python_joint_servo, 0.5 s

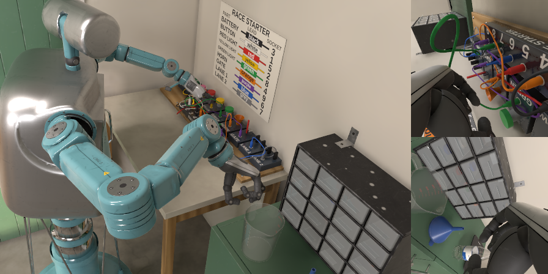R joints 126 68 -111 126 56 -85 43, 477 -370 296, 4 -50 -87, 100 9 0, 12, tips 17 28 107, 17 66 108, 7 43 74. L joints 40 72 -49 88 120 -17 -118, 583 441 129, 79 25 -56, -29 96 1, 12, tips 17 -28 106, 17 -66 108, 6 -43 74. Torso joints 315. Base. Camera 174 -1029 994, 22 79 -58, 98 -20 9
right.servo_j([2.197, 1.192, -1.934, 2.205, 0.979, -1.489, 0.748])
right.gripper.move(0.012)
right.move_thumb(0.017, 0.028, 0.107)
right.move_index(0.017, 0.066, 0.108)
right.move_middle(0.007, 0.043, 0.074)
left.servo_j([0.693, 1.265, -0.858, 1.536, 2.093, -0.299, -2.054])
left.gripper.move(0.012)
left.move_thumb(0.017, -0.028, 0.106)
left.move_index(0.017, -0.066, 0.108)
left.move_middle(0.006, -0.043, 0.074)
torso.move(0.315)
base.move(0.000, 0.000, 0.000)

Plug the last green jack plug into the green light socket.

right.move_index(0.017, 0.067, 0.108)
left.servo_j([0.597, 1.326, -0.791, 1.594, 2.177, -0.282, -2.117])
left.move_middle(0.006, -0.044, 0.074)
